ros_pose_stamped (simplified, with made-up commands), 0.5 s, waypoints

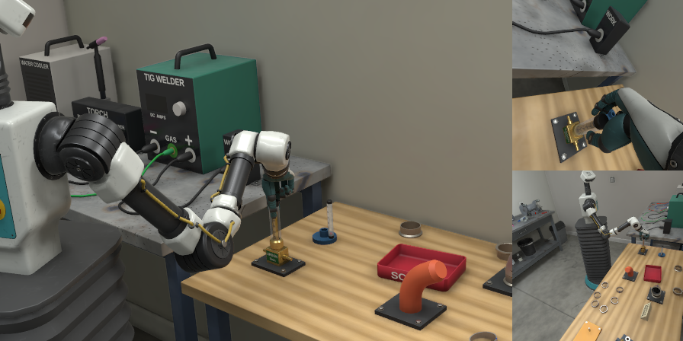R 549 -320 155, 0 0 -100, 94 33 0, 29, tips 15 25 124, 24 69 126, 6 69 126, -10 40 65, -21 39 59. Base. Camera -1141 -976 916, 87 36 -34, 35 -93 -8
pose: {position: {x: 0.5485, y: -0.3200, z: 0.1553}, orientation: {x: -0.580, y: -0.815, z: 0.000, w: 0.000}}
gripper: {position: 0.0289}
thumb: {thumb_x: 0.0155, thumb_y: 0.0249, thumb_z: 0.1242}
index: {index_x: 0.0235, index_y: 0.0691, index_z: 0.1256}
middle: {middle_x: 0.0064, middle_y: 0.0686, middle_z: 0.1256}
ring: {ring_x: -0.0096, ring_y: 0.0405, ring_z: 0.0651}
little: {little_x: -0.0212, little_y: 0.0390, little_z: 0.0594}
base: {forward: 0.0000, left: 0.0000, turn_left: 0.000}

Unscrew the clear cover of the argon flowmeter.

pose: {position: {x: 0.5505, y: -0.3199, z: 0.1550}, orientation: {x: -0.923, y: -0.385, z: 0.001, w: 0.000}}
gripper: {position: 0.0285}
thumb: {thumb_x: 0.0159, thumb_y: 0.0248, thumb_z: 0.1242}
index: {index_x: 0.0240, index_y: 0.0688, index_z: 0.1256}
middle: {middle_x: 0.0064, middle_y: 0.0687, middle_z: 0.1255}
little: {little_x: -0.0209, little_y: 0.0390, little_z: 0.0597}
base: {forward: -0.0001, left: -0.0001, turn_left: 0.000}
